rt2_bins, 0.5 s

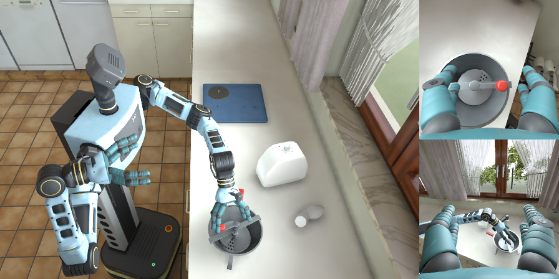R 312 -257 1464, 77 63 -7, 63 -77 -7, 112, tips 19 -66 131, 19 66 131, -19 66 131, -19 -66 131. L 577 -185 1127, 32 -56 -76, -74 -65 16, 110, tips 19 64 131, 19 -63 131, -19 -63 131, -19 63 131. Base. Camera 646 -721 2124, -19 66 -73, 96 29 1

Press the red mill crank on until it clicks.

0 128 128 128 128 128 128 0 128 128 128 128 128 128 128 128 128 128 128 128 112 155 170 128 128 128 3 128 128 128 128 128 128 128 128 128 128 128 128 128 128 128
